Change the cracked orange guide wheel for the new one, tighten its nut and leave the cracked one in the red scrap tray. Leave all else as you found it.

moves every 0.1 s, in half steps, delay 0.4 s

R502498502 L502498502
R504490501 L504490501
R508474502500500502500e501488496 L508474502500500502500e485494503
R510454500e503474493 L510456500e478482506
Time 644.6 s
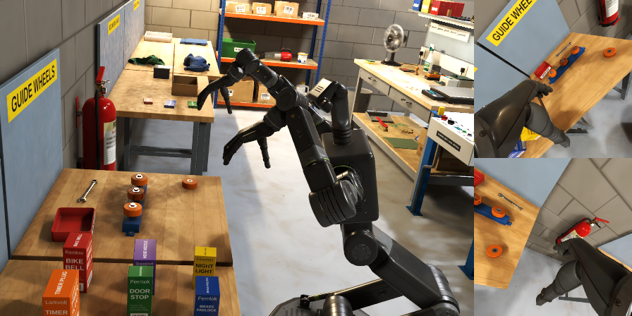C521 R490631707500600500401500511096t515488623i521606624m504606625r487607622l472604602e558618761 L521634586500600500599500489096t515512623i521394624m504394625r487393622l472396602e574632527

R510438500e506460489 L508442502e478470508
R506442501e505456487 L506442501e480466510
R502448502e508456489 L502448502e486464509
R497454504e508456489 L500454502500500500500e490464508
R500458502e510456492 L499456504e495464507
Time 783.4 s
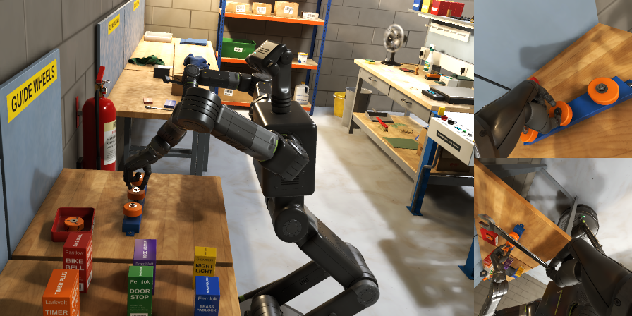C521 R463640717511500401500600500000t515540623i517550625m506545563r490543556l478542551e535620779 L435676616500600501597500526011t514472624i515434626m506457574r490460566l478461559e484590557

L503498499499386497500
L503498499500424500500
L503500499500466500500
hold
hold
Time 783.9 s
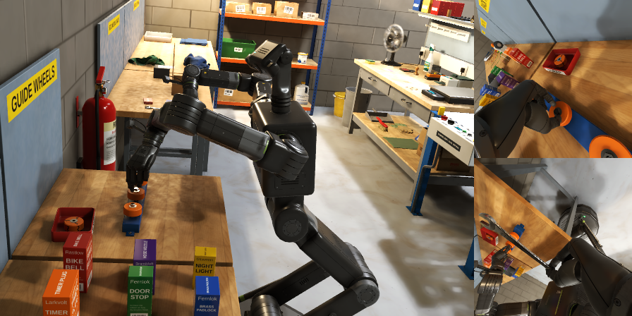C521 R463640717511500401500600500000t516540623i517550625m506545563r490543556l478542551e535620779 L435676616499600500528500596011t514472624i515434626m506457574r490460566l478461559e474600575

hold
L503498499500504500500t500496500i500506500
L503500499500508500500
L503500497500510500500t500496500i500506500
L502500496500510500500t501496500i501507500
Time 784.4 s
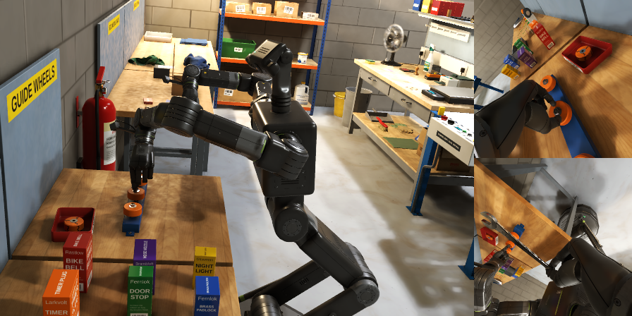C521 R463640717511500401500600500000t516540623i517550625m506545563r490543556l478542551e535620779 L435676616500600500494500600011t514472624i515434626m506457574r490460566l478461559e473603580

L501500498500510500500t501496500i501507500e503492503
L503502499500510500500t500496500i500502499
Lt501497499i501506498
L503502499502506501500t501494498i502510496m500500498r500499498l501500498
L501502498502520501500t501491497i502513496m500500497r500500497
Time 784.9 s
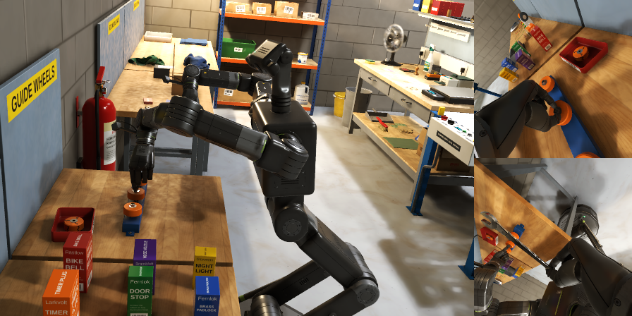C521 R463640717511500401500600500000t516540623i517550625m506545563r490543556l478542551e535620779 L435677616500600500500500600004t515467624i516441626m506457574r490460566l478461559e473602579

L501502498500542500500m500500497l501500497
L501502498500574500500m500500497r500500497
L502502501500600500500m500500497r500500497l500500498e519474447
L503500499500616500500m500500497r500500497l500500498
L503502499500622500500m500500497r500500497l500500498e531480413
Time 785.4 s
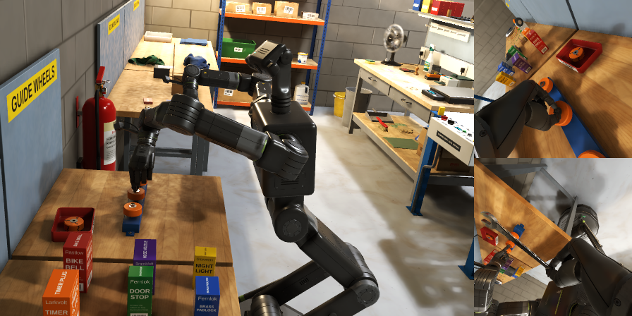C521 R463640717511500401500600500000t516540623i517550625m506545563r490543556l478542551e535620779 L435677616500600500509500600001t515466624i516442626m506457573r490459564l479461558e473601578

L503502499500622500500
L503500499500620500500t500491497m500500497r500499497l500499498e540502399
L503502499501622498500
Rt502530485 L503502499501618498500e544514410
L503502497502604501500t500491497i502512496m500500497r499499499l500499498
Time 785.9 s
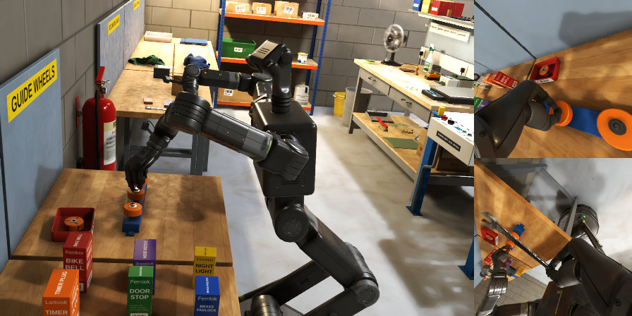C521 R463640717511500401500600500000t516540623i517550625m506545563r490543556l478542551e535620779 L435677616500600500578500563001t516466624i516443626m506456568r490460560l479461555e479596564

L505502498502588501500e528500460
L503502497500578500500
L503502497500572500500m500499499r500499499l500499499
L501502498500570500500e501550468
Re500500500 L501502498501566498500e495586463
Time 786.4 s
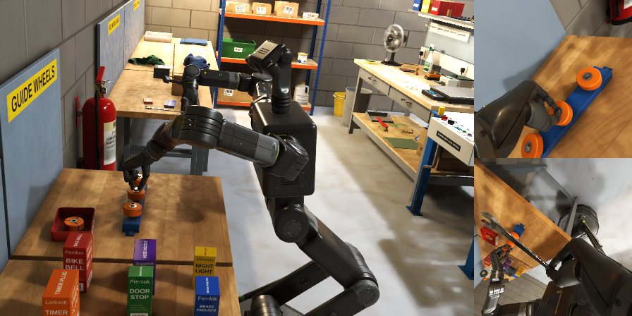C521 R463640717511500401500600500000t516540623i517550625m506545563r490543556l478542551e535620779 L435677616500600500596500471001t516466624i516443626m506456565r490459557l479459552e488598542

L502500496501568498500e488608467
L502500496501576498500e485616480
L502500496500586500500e474622504
L502502495500598500500
L502502495501608498500
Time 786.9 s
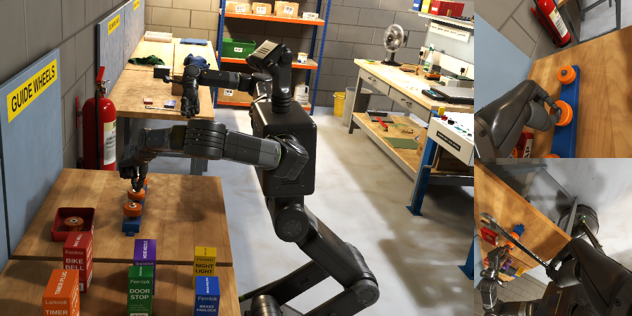C521 R463640717511500401500600500000t516540623i517550625m506545563r490543556l478542551e535620779 L435677617499600499561500421002t515466624i516443626m506455563r490458556l478458551e491605535

L502502496501618498500
L502502496499620497500
L502502496498620499500e444498609
L502502496498620499500t499492498r500499500
L502502496497622501500e461482614
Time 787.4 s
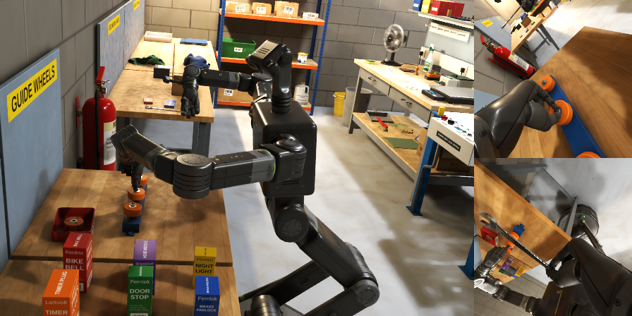C521 R463640717511500401500600500000t516540623i517550625m506545563r490543556l478542551e535620779 L435677617499600500491500400001t516465624i516442626m506455563r490458556l478458551e484629538

L502502496497622501500e470470609
L501502494497622501500e481448599
L501502494496620500500e490438587
L501502494496598500500e498444565
L500502496496554498500
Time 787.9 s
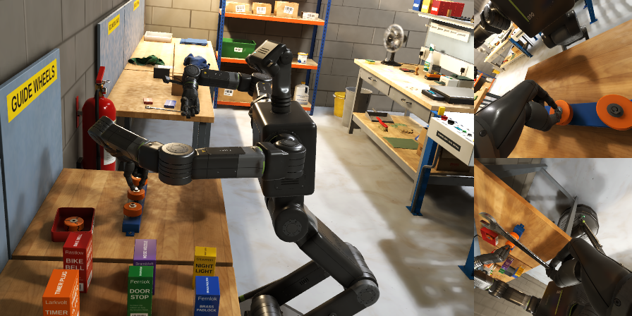C521 R463640717511500401500600500000t516540623i517550625m506545563r490543556l478542551e535620779 L435677617499600501411500455002t517465624i516442626m506455563r490457556l478458551e472630562

hold
hold
hold
hold
R502504486 Lt502495499i502509497
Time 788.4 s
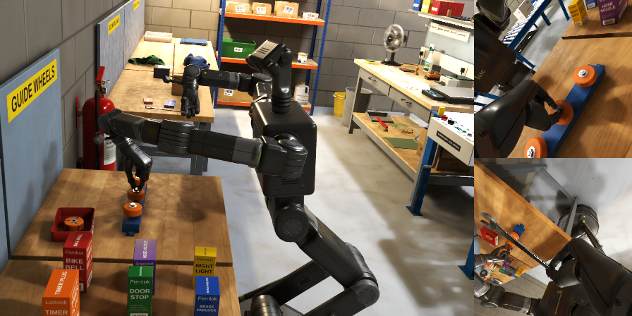C521 R463640717511500401500600500000t516540623i517550625m506545563r490543556l478542551e535620779 L436677617500600501407500536000t514464624i516443626m506455563r490457556l478458551e469618579

R504512467500498500500 Lt501498500i501503499
R505522439500496500500 L497500492t500501500i500499500
R506532415500494500500 L497498492t500501500i500499500
R510540397500494500500 L499490493499498502500t500502500i499499500
R512546387500492500500 L500482496499494502500t501502500i500498500e504482502
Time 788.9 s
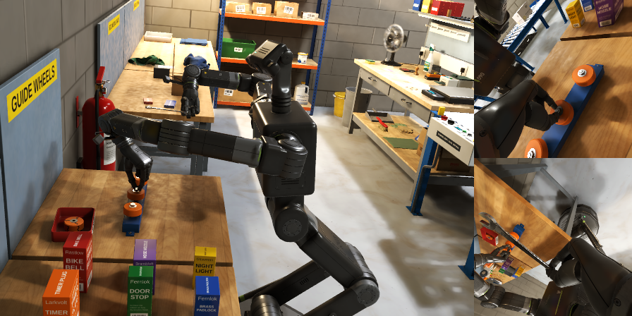C521 R463640716511500401500600500000t516540623i517550625m506545563r490543556l478542551e535620779 L436677617501600501407501537000t513464623i516443626m506455563r490457556l478458551e469618580

R512548383501492503500 L501474498499482502500t501506500i499494499m500500502r500501501l500501501
R512548383501492503500 L500472500499468502500t502511500i500489499m500499504r500500503
R514548384502494501500 L501474498499452502500t502508500i500491499m500500505r500501504l501502505
R513548381500494500500 L502476496500438500500i500495500m500501507r500503505l501501503
R514546379500492500500 L503478497500430500500r500502506l501502506e506492461
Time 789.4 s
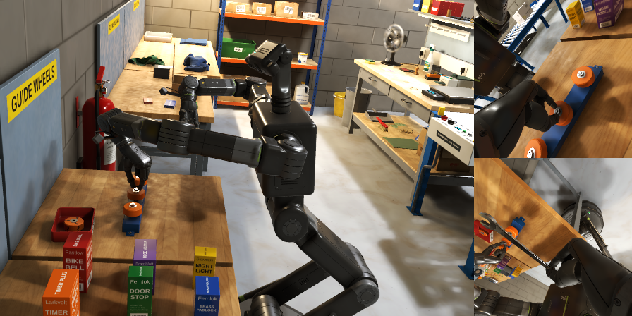C521 R465649696516500401501600500000t516540623i517550625m506545563r490543556l478542551e528626779 L435675616501600500407500536004t512466624i515440626m506455563r490457556l478458551e469617579

R513544381500492500500 L503480497500428500500t501500501m500500503r500500504e509488456
R515540380502492501500 L503480499500428500500m500500502r500499503l500501504e514486449
R517536381502494501500 L503482499502428501500m500500502r500500502e515492441
R519530382501492503500 L503480499502428501500e518488438
R520526389502490501500 L503480497502428501500m500500502
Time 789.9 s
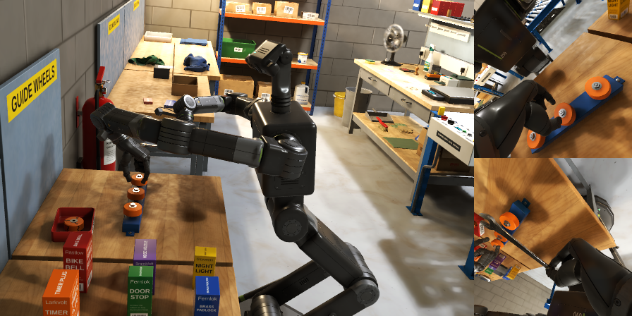C521 R468662667523500403500600500000t516540623i517550625m506545563r490543556l478542551e509643773 L435670616500600500400500495017t514475624i515430626m506456571r490460562l479460555e470615574

R517522411504488502500 L503480497502428501500e523498432
R516520439508484501500 L503482499502428501500
R511516474512482503500 L503480499501428498500
R508514497512480503500 L503480499500428500500
R505510509509484504500 L503482499500434500500e535476450
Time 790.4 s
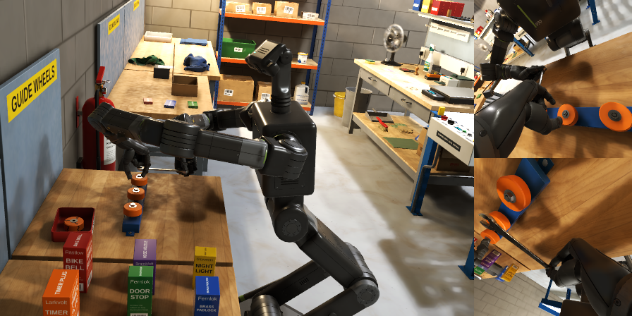C521 R472670639530500405500600500000t516540623i517550625m506545563r490543556l478542551e489659755 L435666616500600500421499439017t515475625i515430626m506456573r490460566l478461559e474612560

R502506510507488503500 L503484499502442501500e534472458
L502486501502456501500
L502492501500470500500
L502496501500484500500
hold
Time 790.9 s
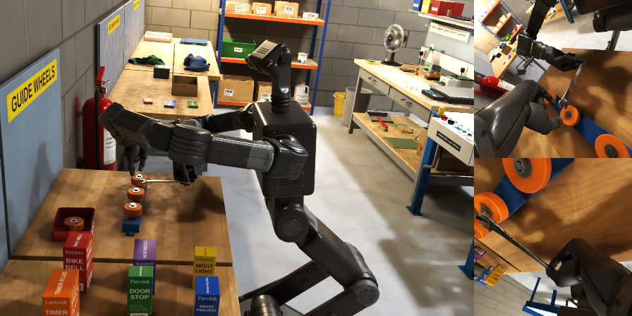C521 R475675632543508410498600508000t516540623i517550625m506545563r490543556l478542551e480662746 L435662616500600499470499405017t515475625i515430626m506456574r490460566l478461559e482609544

hold
L503498499
hold
hold
hold
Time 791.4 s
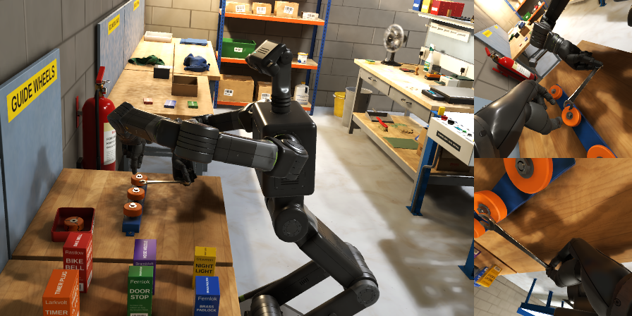C521 R475676633546510412497600509000t516540623i517550625m506545563r490543556l478542551e480661745 L435660616500600500493500400017t515475625i515430626m506456574r490460566l478461559e486605540

R504498502
hold
R502498501
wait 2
R502498501
R502502501498498499500
R501506498
R500512496496496498500
R499516493495496496500
R496516494495498496500
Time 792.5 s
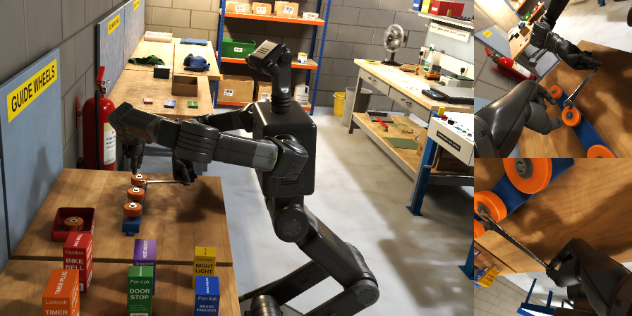C521 R475676633546510412497600509000t516540623i517550625m506545563r490543556l478542551e480661746 L435660616500600500493500400017t515475625i515430626m506456574r490460566l478461559e486606540

R495510496
R499504497
R501500498
hold
hold
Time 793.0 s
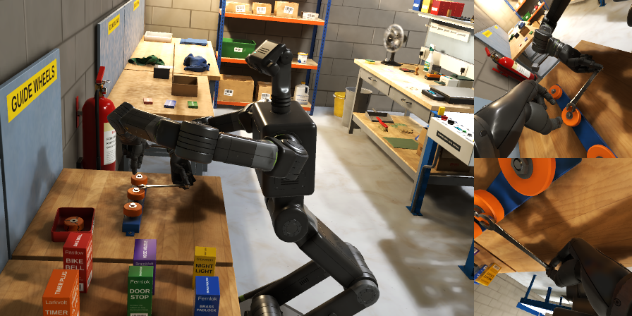C521 R474679632548506412500600506000t516540623i517550625m506545563r490543556l478542551e481664745 L435660616500600500493500400017t515475625i515430626m506456574r490460566l478461559e486606540

R501498498
R499498497
R495498496
R492498494
R491498492
R491498492
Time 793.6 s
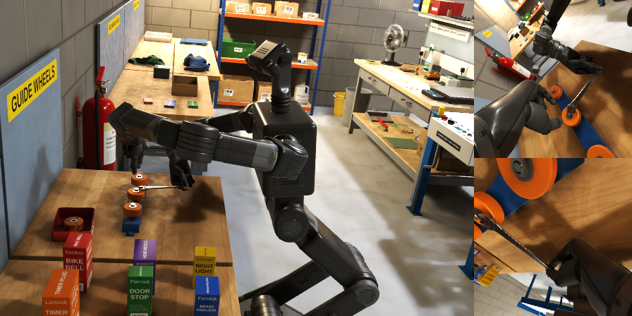C521 R474680632548505412500600506000t516540623i517550625m506545563r490543556l478542551e481664744 L435660616500600500493500400017t515475625i515430626m506456574r490460566l478461559e486606540

R492498494
R495498496
R499498497
hold
hold
